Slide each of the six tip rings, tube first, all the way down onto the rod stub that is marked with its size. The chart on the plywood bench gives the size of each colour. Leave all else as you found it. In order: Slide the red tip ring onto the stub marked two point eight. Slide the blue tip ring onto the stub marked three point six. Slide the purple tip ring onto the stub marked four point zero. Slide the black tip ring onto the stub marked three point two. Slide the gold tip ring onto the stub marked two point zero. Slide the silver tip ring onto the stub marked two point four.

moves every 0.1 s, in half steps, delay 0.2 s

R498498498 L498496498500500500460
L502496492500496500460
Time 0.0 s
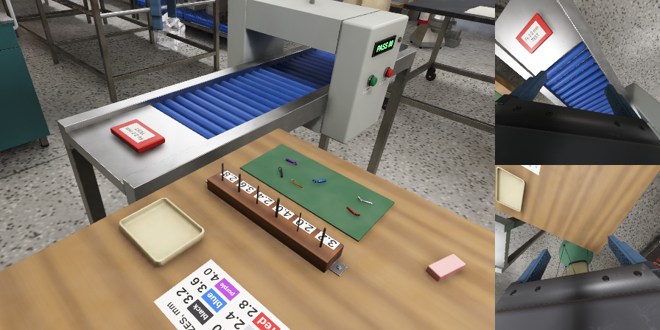C536 R432537289500600500491500400110e374502179 L455547458500600500509500600110e351510527

L511496483500492498460
L526496465500482496460
L541496446500470494460
L558498425502458494467
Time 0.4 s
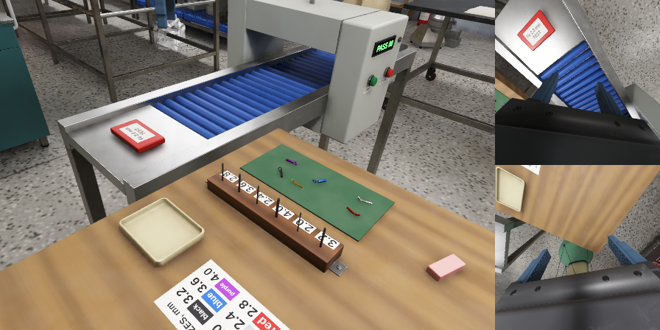C536 R432537289500600500491500400110e374502179 L457547456501600500505500600059e352510526

L571498410502450492500e591442437
L579500400503444490500e598436425
L581500396503440490500e602440416
L577504400503442490500e601450410
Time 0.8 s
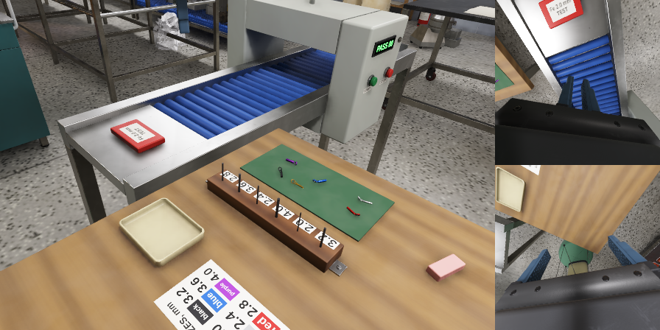C536 R432537289500600500491500400110e374502179 L471547440505600502474500596016e365501518

L579504398503442490500e603452400
L577506398505444490500e602458392
L577506398508444492500e602464382
L577510398508442492500e601470372
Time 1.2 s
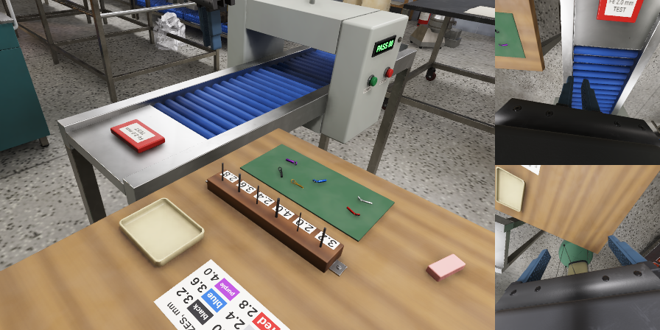C536 R432537289500600500491500400110e374502179 L487549420509599508437499578016e384490501

L577510398508444492500e597478365
L575510400508444494500e594486357
L575512398510444495500e594498347
L575514398510444495500e590510341
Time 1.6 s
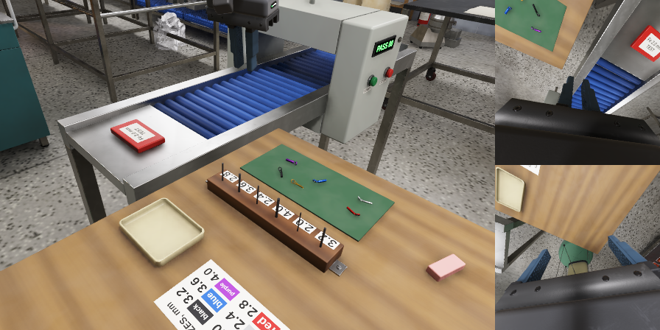C536 R432537289500600500491500400110e374502179 L504551399508598517412499547016e403482478

L575518400510444495500e583522337
L573520402510444497500e577538332
L573522404508446498500e573552324
L571526404508448500500
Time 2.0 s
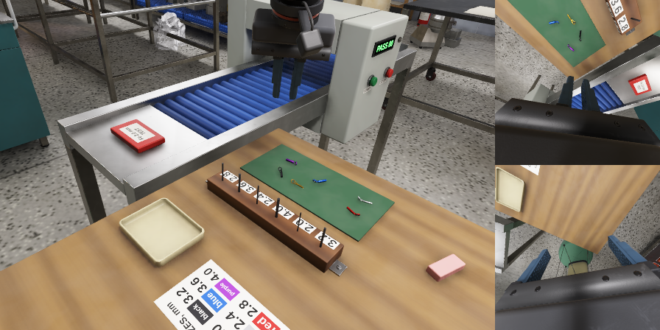C536 R432537288500600500491500400110e374502179 L520555378501597526400499508016e419481448

L567530412508450500500
L558536421508456500500
L545536438506464500500
L528536458504476500500
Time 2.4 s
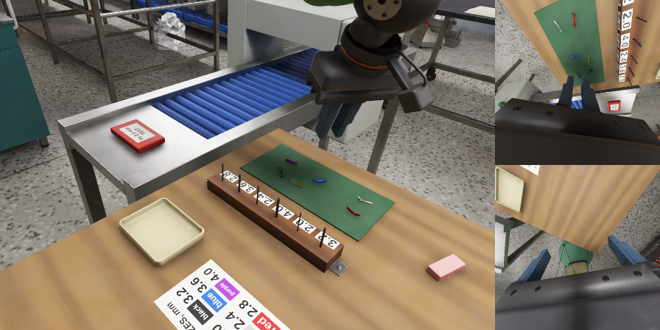C536 R432537288500600500491500400110e374502179 L535562358490595530404499470016e432492414

L515536479502486500500
L506530496
L500518502
L496508502
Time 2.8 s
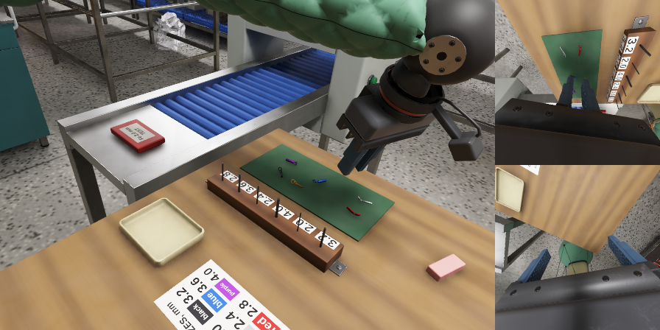C536 R432537288500600500491500400110e374502179 L541570350484594530410499456016e436507393

hold
hold
hold
hold
